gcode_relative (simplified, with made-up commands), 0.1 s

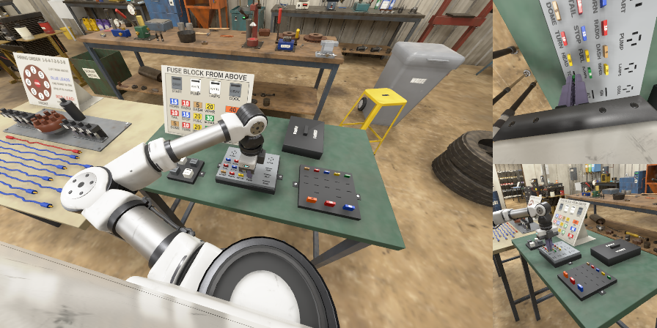R 587 85 73, 1 0 -100, 100 -1 1, 4. Base. Camera 245 18 542, 62 15 -77, 23 -97 0

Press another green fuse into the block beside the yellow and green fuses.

G91 G1 X0.1 Y0.0 Z-2.3 A0.0 B0.0 C0.0 S0.0
